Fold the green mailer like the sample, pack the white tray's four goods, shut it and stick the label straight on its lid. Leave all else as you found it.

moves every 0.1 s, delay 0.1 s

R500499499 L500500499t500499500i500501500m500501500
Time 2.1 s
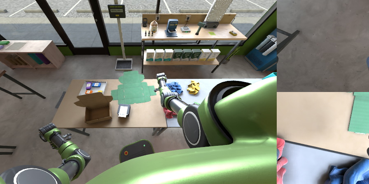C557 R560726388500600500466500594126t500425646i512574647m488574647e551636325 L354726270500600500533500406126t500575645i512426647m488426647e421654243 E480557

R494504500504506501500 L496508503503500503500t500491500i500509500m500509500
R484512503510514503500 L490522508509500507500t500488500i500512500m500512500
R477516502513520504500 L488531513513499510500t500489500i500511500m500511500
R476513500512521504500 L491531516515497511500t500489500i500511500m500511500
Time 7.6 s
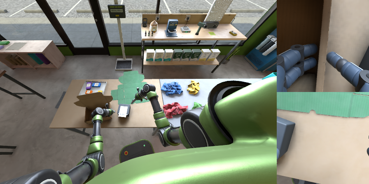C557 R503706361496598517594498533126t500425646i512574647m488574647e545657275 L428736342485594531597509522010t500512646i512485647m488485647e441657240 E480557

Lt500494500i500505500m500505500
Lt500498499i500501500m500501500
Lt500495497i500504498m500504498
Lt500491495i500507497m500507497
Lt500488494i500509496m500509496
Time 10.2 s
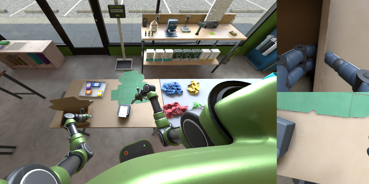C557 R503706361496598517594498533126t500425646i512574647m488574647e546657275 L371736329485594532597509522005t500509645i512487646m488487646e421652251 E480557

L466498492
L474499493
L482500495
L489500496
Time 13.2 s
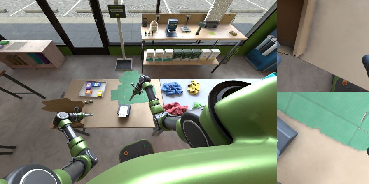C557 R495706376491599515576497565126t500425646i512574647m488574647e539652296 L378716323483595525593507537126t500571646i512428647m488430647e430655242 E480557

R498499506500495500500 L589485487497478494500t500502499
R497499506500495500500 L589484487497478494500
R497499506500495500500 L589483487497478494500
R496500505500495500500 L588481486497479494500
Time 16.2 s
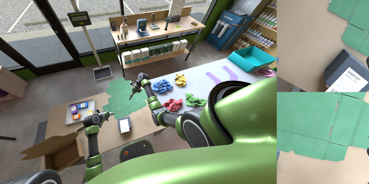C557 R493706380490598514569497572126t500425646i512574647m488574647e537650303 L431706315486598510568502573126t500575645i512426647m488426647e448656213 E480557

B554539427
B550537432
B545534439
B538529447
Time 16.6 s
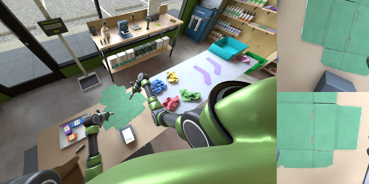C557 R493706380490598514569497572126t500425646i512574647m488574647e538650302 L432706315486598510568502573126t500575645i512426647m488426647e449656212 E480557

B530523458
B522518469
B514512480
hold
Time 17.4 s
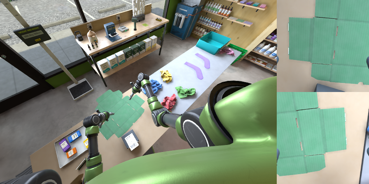C557 R493705380489598514569497572126t500425646i512574647m488574647e536650302 L431706315486598510568502573126t500575645i512426647m488426647e448656213 E480557

hold
hold
hold
hold
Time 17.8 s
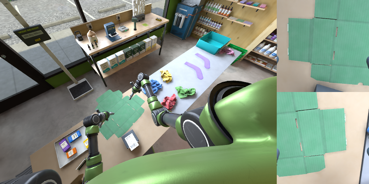C557 R493706380490598514569497572126t500425646i512574647m488574647e537650302 L431706315486598510568502573126t500575645i512426647m488426647e449656212 E480557

hold
hold
hold
hold
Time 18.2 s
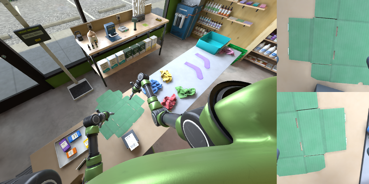C557 R493706380489598514569497572126t500425646i512574647m488574647e537650302 L431706315486598510568502573126t500575645i512426647m488426647e448656213 E480557

E503500
E521503
E548508
E571511
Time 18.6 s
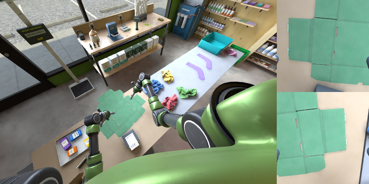C557 R502705380490598515574497568126t500425646i512574647m488574647e541649300 L437706319487598511573502569126t500575645i512426647m488426647e447656216 E484558

E576512
E558509
hold
hold
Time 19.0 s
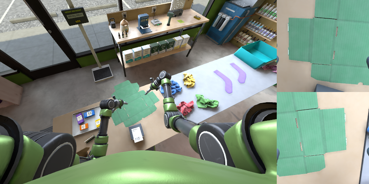C560 R540705375495598517589497546126t500425646i512574647m488574647e556649287 L460705334490598514588502547126t500575645i512426647m488426647e443655231 E499560

hold
hold
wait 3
R500503499e500503501 L500503499e500504501
R500511499e500511501 L500511499e500512501
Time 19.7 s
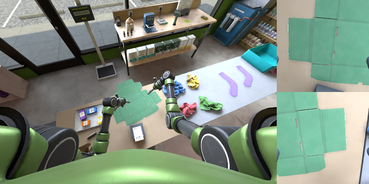C560 R542705375495598517590497544126t500425646i512574647m488574647e557649287 L462705334490598515589502546126t500575645i512426647m488426647e443655232 E500560

R500521499e500520501 L500521499e500520501
R500529499e500526501 L500529499e500526501
R500533499e500528501 L500533499e500528500
R500531499e500528501 L500532499e500529500
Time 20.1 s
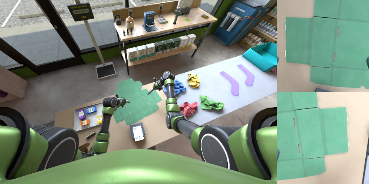C560 R542706375495598517589497545126t500425646i512574647m488574647e557649287 L462706334490598515589502546126t500575645i512426647m488426647e443655232 E500560

R500527499e500528501 L500527499e500529501
R500518499e500525501 L500519499e500526501
hold
hold
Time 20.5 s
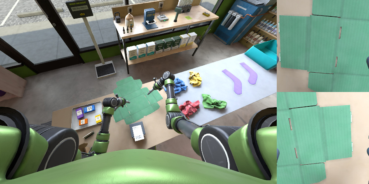C560 R542705374495598517590497544126t500425646i512574647m488574647e557649286 L462706334490598514589502546126t500575645i512426647m488426647e443655232 E500560

hold
hold
R496515499 L497514498
R493529499500499500500 L493528497
R490542499 L491541496500499500500
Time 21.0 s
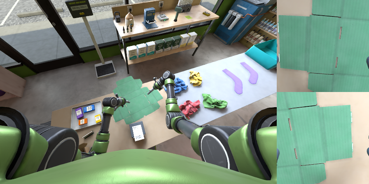C560 R542707375495598517589497545126t500425646i512574647m488574647e557649287 L462707334490598515589502546126t500575645i512426647m488426647e443655232 E500560

R489545499 L490545496
R489546499500499501500 L490546496
R489545499 L490544496
R492536498 L493536496
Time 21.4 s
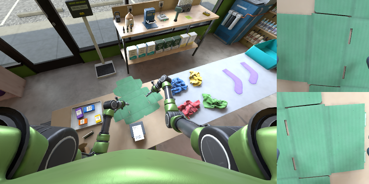C560 R538721375494599516589498546126t500425646i512574647m488574647e556648289 L459721333490598514589502546126t500575645i512426647m488426647e444655232 E500560

R495527498 L495526497
R498518498 L498518498
R500514498 L499514499
R501509496500501500500 L499509502500501500500
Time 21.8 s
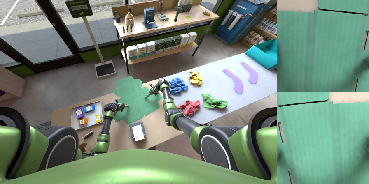C560 R537730374494598516589498546126t500425646i512574647m488574647e555646292 L457730333490598514589502546126t500575645i512426647m488426647e444655232 E500560

R503506493500504500500 L498505505500504500500
R506506487500508500500 L495505511500508500500
R509506481499512499500 L493505517500512500500
R511506474499516499500 L491505524500516500500
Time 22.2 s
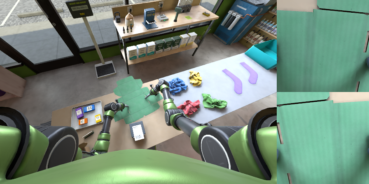C560 R537731374494598517591498542126t500425645i512574647m488575646e556648289 L456731336491598515591501542126t500575645i512426647m488425646e445656237 E500560

R512506469499520499500 L491505528499520500500t500500501m500502501
R511506465500522500500 L491505531500522501500
R510506463500522500500 L493505532500522501500m500503502
R507505465500521500500t500501501m500499501 L495505530500521501500
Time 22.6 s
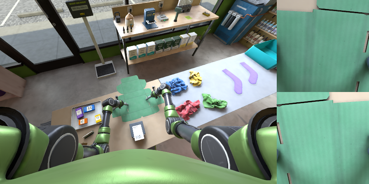C560 R541731367497598518597498525126t500424645i512574647m488575646e556652279 L454731343494598517597501526126t500575646i512426647m488425646e445657246 E500560

R505505468499518500500 L497505526499518501500
R503505475499514500500m500498501 L499505521499514500500t500499500
R502505481499510499500t500501500 L499504515499510500500m500503501
R501500488499506499500 L500500508
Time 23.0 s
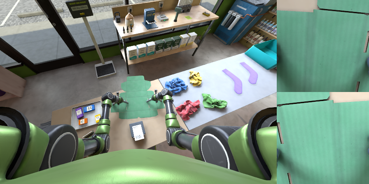C560 R543730357501598518600498504126t500425646i512574647m488575647e556656263 L453730353498598517600502505126t500576646i512426647m488425647e444656260 E500560

R501493492 L500493504500504501500t500499500
R500481495 L500480501
R500470497 L500469500t500498501
R500472498m500500499 L500472498t500499500m500499500
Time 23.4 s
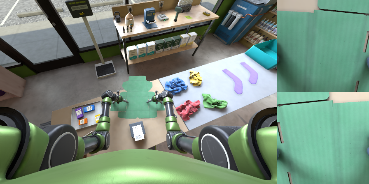C560 R543728353502599517600498500126t500425646i512574647m488573647e556656258 L453727354498598517600502500126t500575645i512426647m488427647e444656259 E500560

R500482498m500501500 L500482498t500501500
Rt500499500 L500493498t500501500
Rm500501500
hold
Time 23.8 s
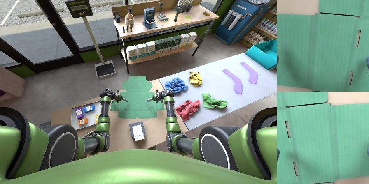C560 R543722354502598517600498500126t500425646i512574647m488575647e556656258 L453722354498598517600502500126t500575646i512426647m488426647e444656259 E500560

hold
hold
hold
hold
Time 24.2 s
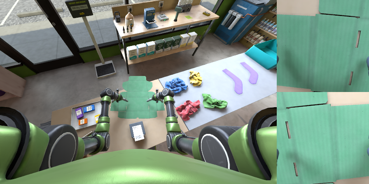C560 R543722353502599517600498500126t500424646i512574647m488574647e556656258 L453722353498598517600503500126t500575646i512426647m488426647e444656258 E500560

hold
hold
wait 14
R504501499500500501500t500505500i500496500m500496500 L496501498499500499500t500496500i500504500m500504500
R509502498499500502500t500513500i500488500m500488500 L492502497498500498500t500488500i500512500m500512500
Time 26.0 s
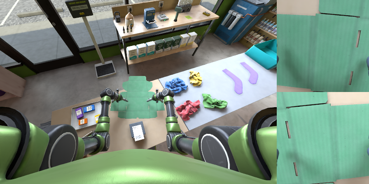C560 R543722353502599517600498500126t500424646i512574647m488574647e556656258 L453722354498598517600502500126t500575646i512427647m488426647e444656258 E500560

R512503498498500502500 L488503497498500497500
R514503497497500502500t500511499i500489499m500490499 L487503497497500497500t500490499i500510499m500509499
R514503498497500502500t500511499i500490499m500490499 L486503497497500497500t500490499i500510499m500509499
R514503498497500503500t500511500i500489500m500489500 L487503497497500497500t500489500i500511500m500510500
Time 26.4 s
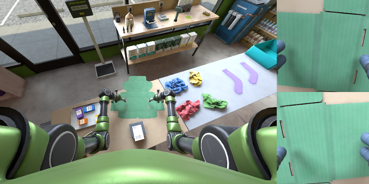C560 R546723353500599515600500500104t500439646i512560647m488560647e556656259 L450723353501599515600499500106t500562646i512440647m488439647e443656260 E500560

R514503497497500503500t500512500i500488500m500488500 L486504497497500497500t500488500i500512500m500511500
R513503497497500503500t500513498i500487498m500488499 L487504497497500498500t500488500i500513498m500511500
R513503497497500502500t500512494i500488494m500488495 L486504496497500498500t500489496i500512494m500511497
R513503497497500502500t500513488i500487488m500488489 L487504496497500498500t500489491i500513488m500511492
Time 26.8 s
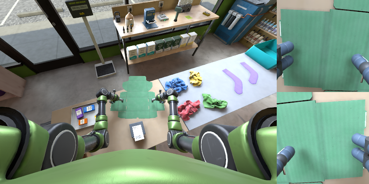C560 R550724352497599512600503500075t500454645i512545646m488546646e557656261 L445724352504599511600496500078t500548646i512455646m488452647e442656262 E500560

R514504497497500502500t500513486i500488486m500487485 L487504496497500497500t500487485i500513486m500512487
R514504497497499503500t500511490i500489490m500489489 L487504497497500497500t500488487i500511489m500512486
R514504497497499503500t500502500i500499500m500499500 L487504497497500497500t500490492i500503495m500510491
R513504497497499503500t500506497i500496498m500496499 L487504497497500497500t500496497i500502499m500504496
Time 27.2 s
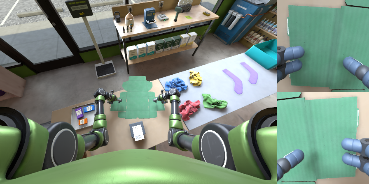C560 R555726352494599508600506500045t500469631i512530632m488531632e559656264 L441726351507599508600493500047t500533631i512470631m488468633e441656265 E500560

R513505497497500503500t500502498i500498498m500497498 L487505496t500497499i500502500m500503499
R513505498497500502500t500501497i500498497m500498496 L487505496497500498500t500497499i500503499m500499499
R513505498497500502500t500500499i500499499m500499498 L487505496497500498500t500499500i500501500m500502500
R513505497497500502500m500499500 L487505497497500497500m500501500
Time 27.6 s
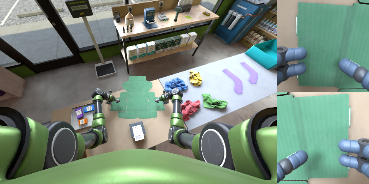C560 R559727351491599505600509500041t500470630i512528631m488529631e560655267 L437727350509599505600491500040t500529629i512472631m488471631e439655267 E500560

R513506497497500503500m500499500 L487505497
R513506497498500503500 L487505497498500497500
R513506498498500503500 L487505497498500498500
R512505497498500502500 L488506497498500498500
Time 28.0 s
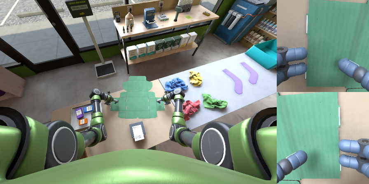C560 R563729350488599502599512500040t500471630i512528631m488528631e562654269 L433729349513599502599487501040t500529630i512472631m488472631e437654270 E500560

R508503498 L492504497498500499500
L495502498499500499500
hold
hold
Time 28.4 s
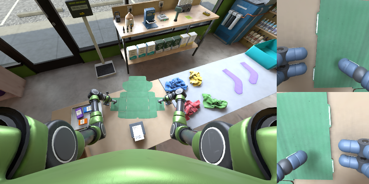C560 R565731350486599501599514500040t500471630i512528631m488528631e563654271 L431731349514599500599486501040t500529630i512472631m488472631e436654271 E500560

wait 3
R500500500
hold
hold
R500500499
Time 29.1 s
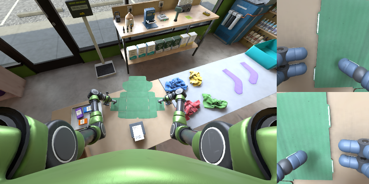C560 R565731350486599500599514500040t500471630i512528631m488528631e563654271 L431731349514599500599486501040t500529630i512472631m488472631e436654271 E500560

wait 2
R499503499500499501500 L502503499
R498506499 L503506500
R497509499 L505509500
R496509500 L505509500500500501500
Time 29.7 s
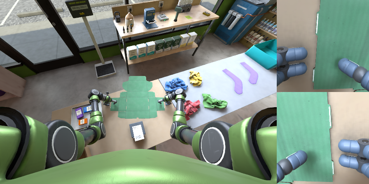C560 R565732350486599500599514501040t500471630i512528631m488528631e563654272 L431732349514599500599486501040t500529630i512472631m488472631e436654272 E500560

R494507499 L506507499
R493503500 L507503499
R491501499499500500500 L509501499
R491500499 L509500499
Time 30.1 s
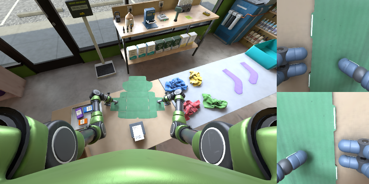C560 R563734350486599500599514501040t500471630i512528630m488528630e563654272 L433734349513599500599487501040t500529630i512472631m488472631e437654272 E500560

R493500499 L507500499
R496499499500500501500 L504499500500500499500
R497493499500500505500 L503493499500500494500i500501500m500501500
R497486499500500510500m500499500 L502486499500500490500
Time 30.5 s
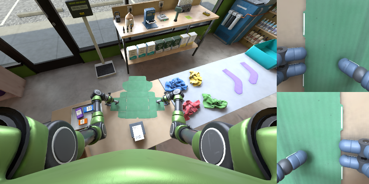C560 R561734350485599499599515501041t500471630i512529631m488529631e563654272 L435734349514599500599486501041t500529630i512471631m488471631e437654271 E500560

R496479499500500511500i500498500m500498500 L504479499500500489500i500502499
R494474499500500510500 L506475499500500491500i500503499m500503499
R491473499i500496499m500496499 L510474499500500494500m500504499
R487474498i500495499m500495499 L513474499i500505498m500506498
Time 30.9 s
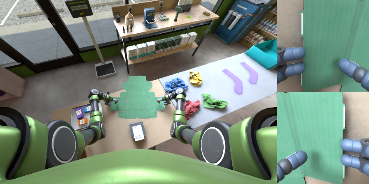C560 R560727350475597500597525500044t500471630i512532632m488532632e564654272 L436727349524597500597476501043t500529630i512469631m488468631e436654271 E500560

R483477498i500493498m500493498 L517476499i500506498
R482480498 L519479499i500507498m500507498
R485486498i500492498m500492498 L516486499m500507498
R491495498i500492498 L509495499i500507499m500507499
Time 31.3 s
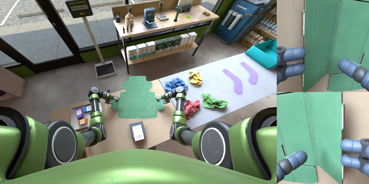C560 R556719350475597500597525500041t500471630i512529630m488529630e562654270 L441719349525597500597475501041t500529630i512471630m488471630e438655269 E500560

R502507498500499499500m500493499 L497507499500500501500m500507500
R512517498500499497500 L487517499500500503500i500505500
R519524498500500494500i500496500 L481524499500500505500i500504501
R521525498500500493500i500497501m500497501 L479525498500500507500i500503501m500503501
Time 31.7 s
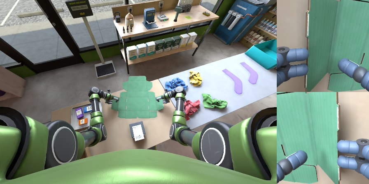C560 R559722350477597500597523501038t500471630i512526629m488525629e562654271 L438722350522598500598478501038t500529630i512474630m488474630e437654270 E500560

R520519499500500493500i500498501m500498501 L480518498500500506500i500502501
R518509500i500499501m500499501 L482509499500500505500
R512499504500500496500i500503501m500503501 L488499503i500497501m500498501
R503494509i500504501m500504501 L497492508500501503500i500496500m500496500
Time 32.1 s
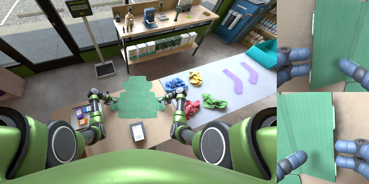C560 R564727350483599500599517501036t500471630i512524630m488524630e563654271 L432727349516599500599484501036t500529630i512476631m488476630e436654270 E500560

R494490517500500498500 L507489515m500496500
R486489524500500498500i500502500m500502500 L515489522501501503500m500497500
R479491530501500497500 L522493528501500503500
R474496532501500497500 L526497533500500503500
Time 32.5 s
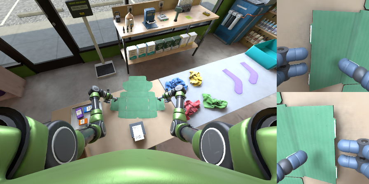C560 R561724357486599499599514501039t500471630i512527631m488527631e563652276 L435724355513599500599487500039t500529630i512472630m488472630e436653275 E500560

R470501533501500497500 L528502535500499503500
R469505533500500497500 L529506536
R469509534 L529509536500499502500
R470512534500500498500 L527512535500500502500
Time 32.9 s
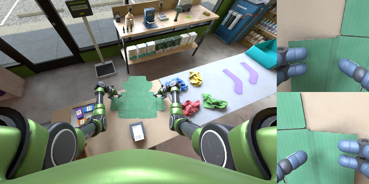C560 R552726368489599499599511501040t500471630i512528631m488527631e562649286 L444726367510599500599490501040t500529630i512472630m488472630e438650284 E500560

R473515531 L525514533
R477515526501500499500 L522515528
R485511517 L515511518
L508505509
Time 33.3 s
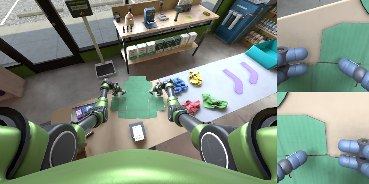C560 R544730377491600499600509501040t500471630i512528631m488527631e560643297 L451730376509600499600491501040t500529630i512472630m488472630e439644296 E500560

L503501502501500500500
hold
R500499498
hold
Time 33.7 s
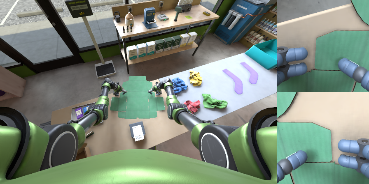C560 R544731378491600500600509501040t500471630i512528631m488527631e560642299 L452731377509600500600491501040t500529630i512472630m488472630e439643298 E500560

R499501499 L501501499
R499505500 L502504499
R498508499 L503508499
R498510499 L503509499
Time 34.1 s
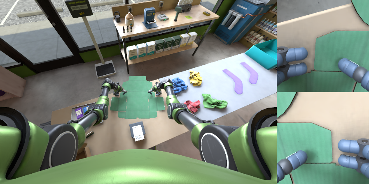C560 R543732378491600500600509501040t500471630i512528631m488527631e560642299 L453732377509600500600491501040t500529630i512472630m488472630e439643298 E500560

R496508499500500499500 L504508499
R494505499 L506505499
R493501499 L507502498
R492500498 L508500498
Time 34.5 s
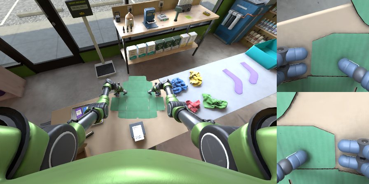C560 R542734378492600500600508501039t500471629i512527630m488527630e559641301 L454734377509600500600491501039t500529630i512472630m488472630e439642300 E500560

R493500498m500501500 L507500498
hold
R496496499500500498500 L504496499500500503500
R496490499500500493500 L505490499500500508500
